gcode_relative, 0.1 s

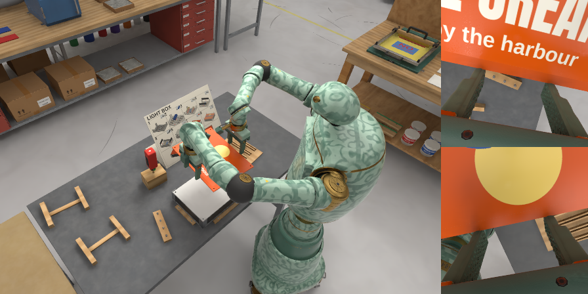R 398 -26 306, -2 -2 -100, 77 -63 -1, 66. L 547 152 308, 1 3 -100, -77 63 1, 66. Base. Camera 324 916 1305, 10 -67 -73, -98 -20 5

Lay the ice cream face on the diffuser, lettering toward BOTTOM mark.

T2 G91 G1 X0.0 Y0.0 Z0.0 A0.0 B0.0 C0.0 S65.6
M100 (base) 1.6 0.9 0.3
